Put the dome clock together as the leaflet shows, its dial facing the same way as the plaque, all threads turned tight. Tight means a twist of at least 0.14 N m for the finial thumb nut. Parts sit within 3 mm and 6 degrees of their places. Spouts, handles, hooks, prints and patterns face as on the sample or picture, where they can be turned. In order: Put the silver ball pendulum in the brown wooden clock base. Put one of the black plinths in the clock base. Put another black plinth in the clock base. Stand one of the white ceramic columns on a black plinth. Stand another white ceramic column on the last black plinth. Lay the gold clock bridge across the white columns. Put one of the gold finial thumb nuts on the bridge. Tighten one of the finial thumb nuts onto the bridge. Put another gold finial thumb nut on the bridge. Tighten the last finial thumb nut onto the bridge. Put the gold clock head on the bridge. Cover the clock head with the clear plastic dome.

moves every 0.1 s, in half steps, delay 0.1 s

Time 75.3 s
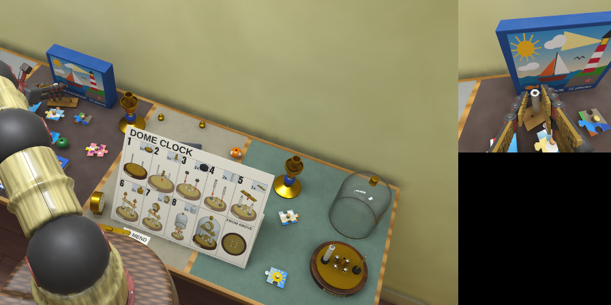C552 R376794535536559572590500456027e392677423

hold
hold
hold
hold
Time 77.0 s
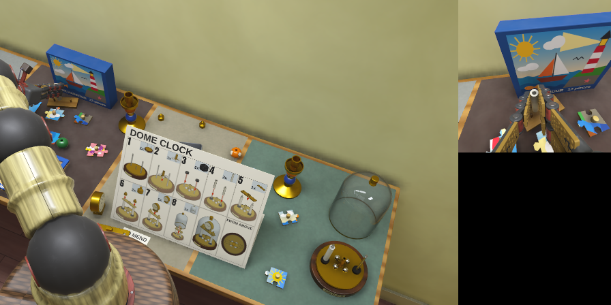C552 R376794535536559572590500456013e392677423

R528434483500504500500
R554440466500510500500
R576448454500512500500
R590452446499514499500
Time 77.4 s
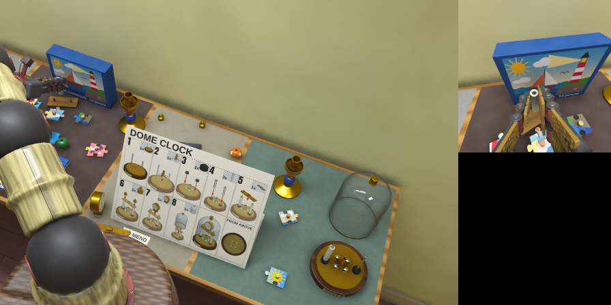C552 R382783532538559572588500453013e395663422

R599456443499516499500
R597454444500518500500
R596456443500518500500
R596456443499518499500
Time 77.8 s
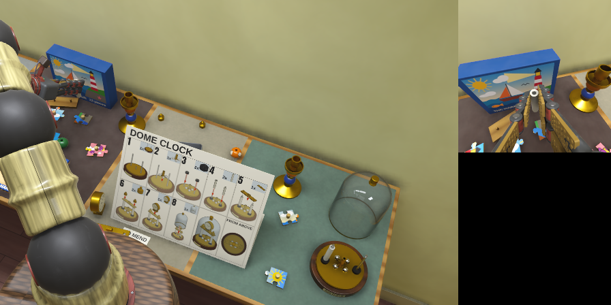C552 R401774521544559568583501445013e402647419

R597454442500516497500
R597454442500516497500
R597456442500518500500
R597456444500518500500
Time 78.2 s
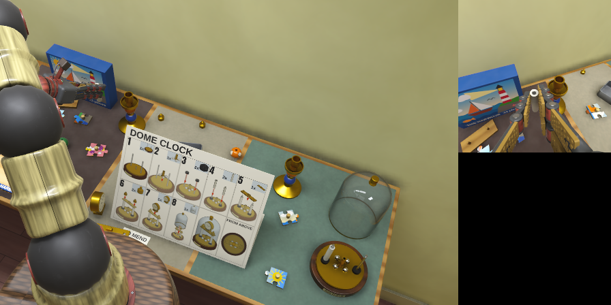C552 R420765509551559563577500436013e410634415

R597456444499516499500
R599456443500516497500
R597458442499518499500
R599460443500518500500
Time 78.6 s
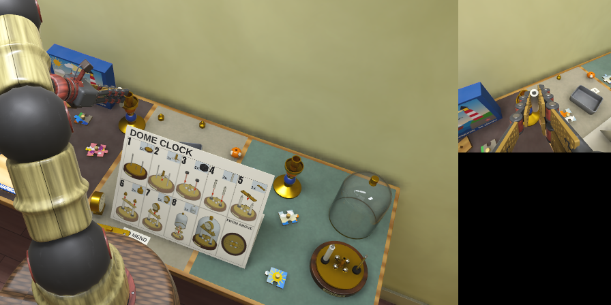C552 R441756498558559556570500428013e420622411

R600462444500516500500
R602466443500516497500
R600466444500516497500
R600468444500516500500
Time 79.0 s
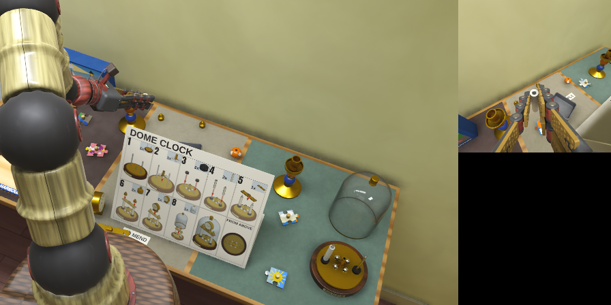C552 R461749486564559550561500421013e431613406

R602470446500516500500
R602472446500518500500
R603474444500518497500
R603474447500516497500
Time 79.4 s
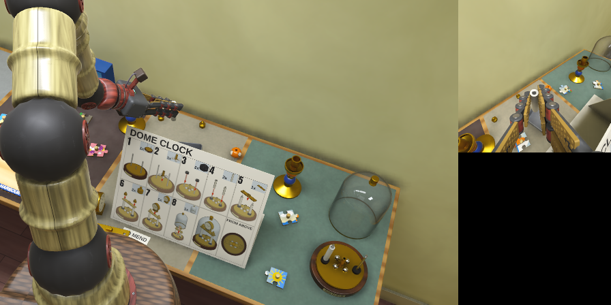C552 R482743475569559542552501414013e442606400

R603476447499514499500
R604476446500516500500
R604476446501516499500
R603476447501516499500
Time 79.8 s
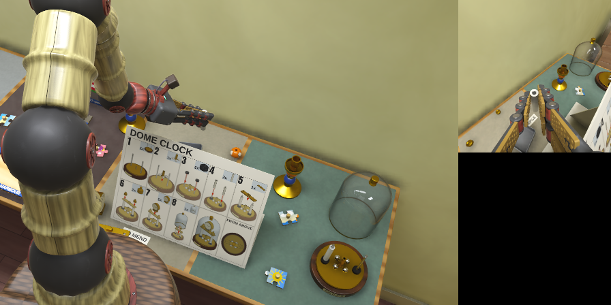C552 R504738464573559534542500409013e453602395

R602480446499516499500
R602482443499516499500
R602488443499516499500
R600492442501516499500
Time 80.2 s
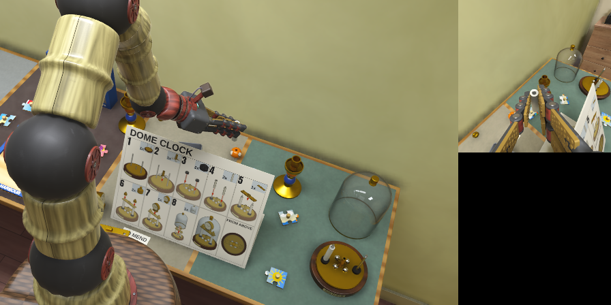C552 R526735453577559526532500405013e464599390

R600496439501516499500
R597500436501516499500
R596508435499516499500
R594512433499516499500
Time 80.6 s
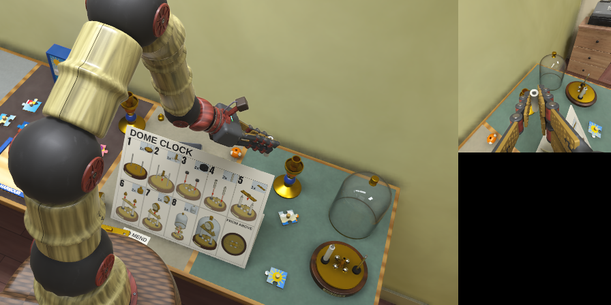C552 R547734441579559517521500402013e475599385

R592518433500516500500
R589522430501516499500
R586526430500516497500
R583530428499516499500
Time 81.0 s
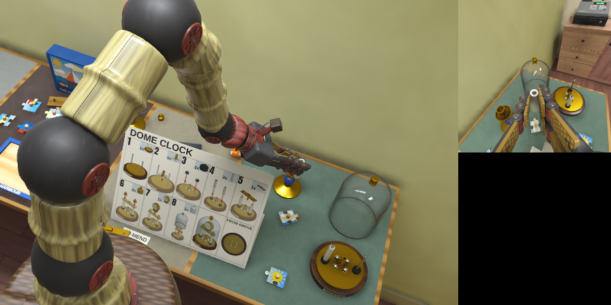C552 R567738427580559508510500400013e487602383

R583532430500514500500
R582536429500514500500
R579536429500516497500
R579534429500516497500
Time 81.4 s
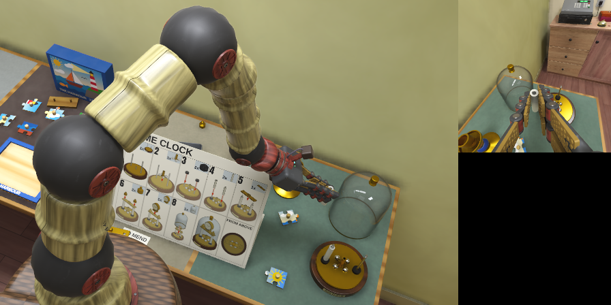C552 R585746412581559499499500400013e500609381

R580534430501514499500
R580532430500514500500
R576532432500514500500
R569530439500514497500
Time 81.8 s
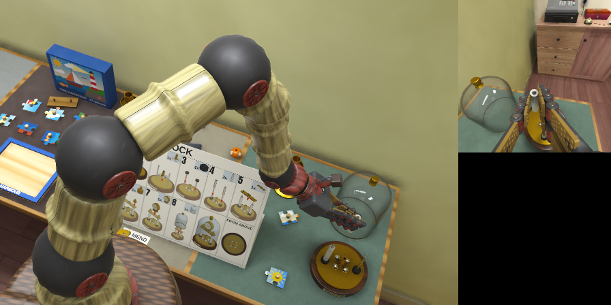C552 R603754397580559490488500401013e513617377

R548530457500510497500
R525528477
R507516493
R500504497
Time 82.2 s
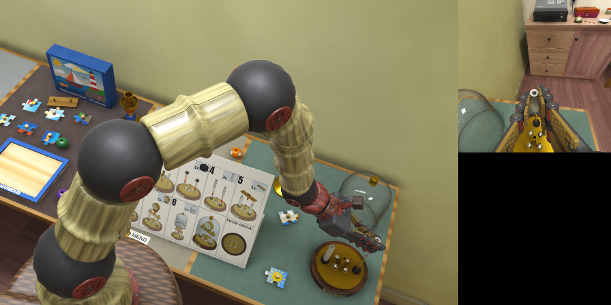C552 R614761387580558484481500402013e521625374

R499496499
hold
hold
hold
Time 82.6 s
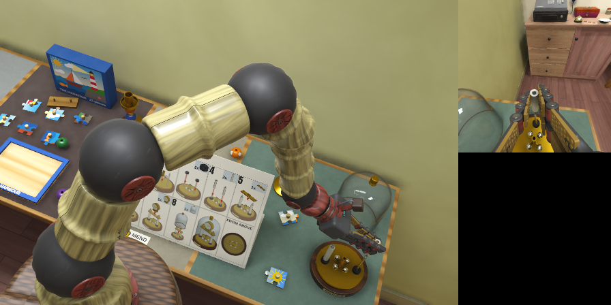C552 R614762387580558484481500402013e522626374

R497496500
R494498500
hold
R496496499
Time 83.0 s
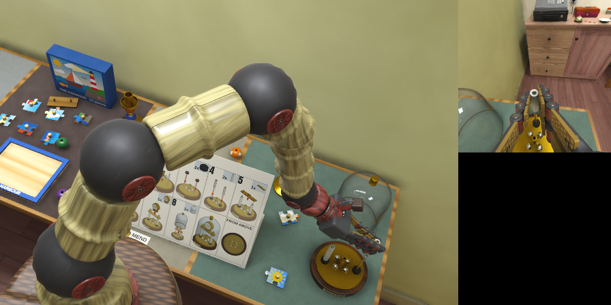C552 R614763387580558484481500402013e522626375

hold
hold
R497504500499500501500
R497510500
R497512500
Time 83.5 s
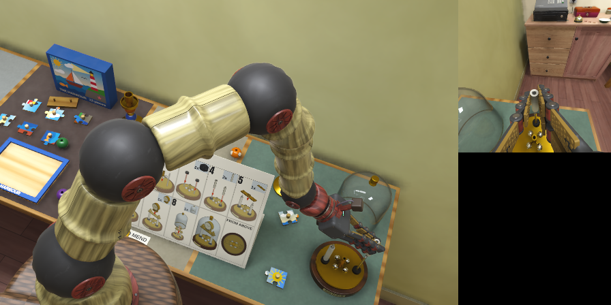C552 R614763388580558484481499402013e522626375

R499510499
R497510497501500501500
R497512497
R497512497500500500500
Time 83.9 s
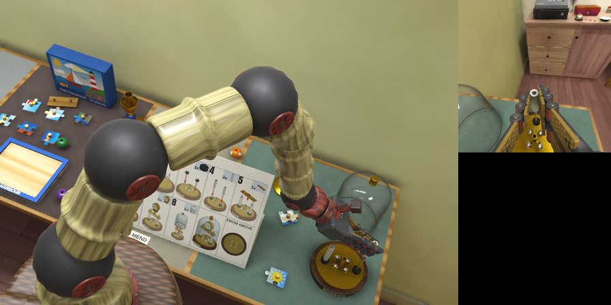C552 R614766388579559484481499402013e523628376

R499510499
hold
hold
hold
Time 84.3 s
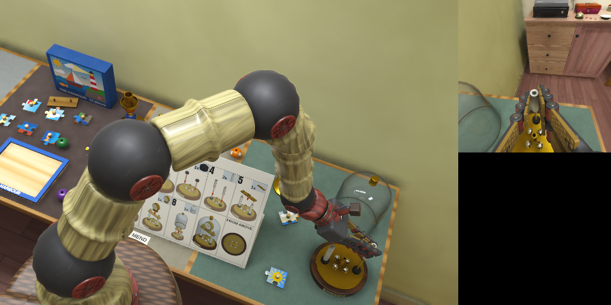C552 R614769388579559484481499402013e524631376

hold
hold
R497510497
R496526499
R496546499
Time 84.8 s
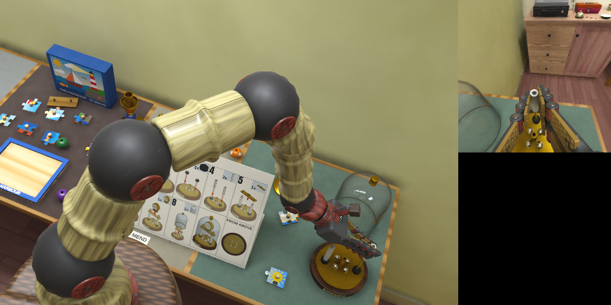C552 R614771388579559484481499402013e524631376

R499556499
R499558499
R499550499
R496532499
